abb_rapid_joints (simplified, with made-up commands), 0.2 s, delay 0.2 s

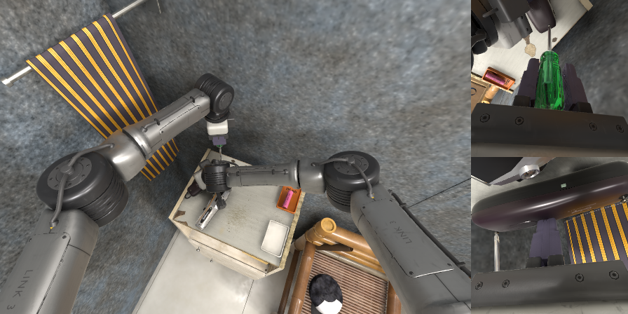R joints 65 12 -103 77 34 -48 67, 588 30 53, 53 24 -82, -41 91 0, 0. L joints 78 0 -88 52 80 -84 -43, 629 -32 200, -1 0 -100, 100 -8 -1, 28. Torso joints 534. Base. Head -10 60. Camera 226 -12 767, 49 -9 -87, -17 -98 0
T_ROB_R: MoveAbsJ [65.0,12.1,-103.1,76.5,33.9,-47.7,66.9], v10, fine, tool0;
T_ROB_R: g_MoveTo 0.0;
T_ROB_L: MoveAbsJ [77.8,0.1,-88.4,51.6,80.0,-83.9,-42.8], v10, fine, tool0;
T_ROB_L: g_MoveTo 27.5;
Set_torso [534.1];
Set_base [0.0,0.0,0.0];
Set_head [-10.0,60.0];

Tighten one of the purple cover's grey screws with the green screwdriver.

T_ROB_R: MoveAbsJ [64.7,12.0,-103.3,76.4,33.8,-47.7,67.0], v10, fine, tool0;
T_ROB_L: MoveAbsJ [78.2,0.5,-90.4,52.6,81.3,-82.7,-96.0], v40, fine, tool0;
T_ROB_L: g_MoveTo 0.0;
